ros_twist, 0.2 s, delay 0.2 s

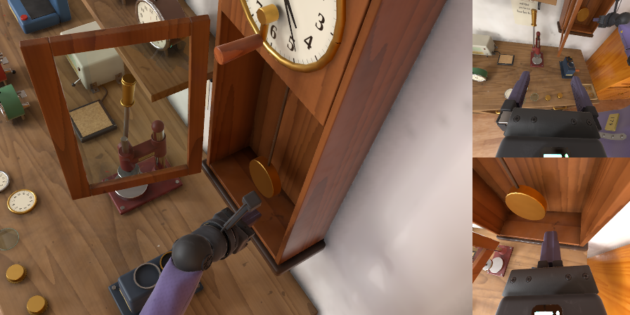R 414 -552 374, 76 -46 -46, -53 -85 -2, 0. L 310 89 488, 55 -76 -35, -79 -61 8, 68. Camera -54 -546 1229, 57 5 -82, 22 -97 9

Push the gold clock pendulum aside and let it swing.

right_twist: {linear: {x: 0.029, y: -0.023, z: -0.003}, angular: {x: -0.01, y: 0.03, z: -0.17}}
right_gripper: {position: 0.000}
left_twist: {linear: {x: 0.000, y: 0.000, z: 0.000}, angular: {x: 0.00, y: 0.00, z: 0.00}}
left_gripper: {position: 0.068}
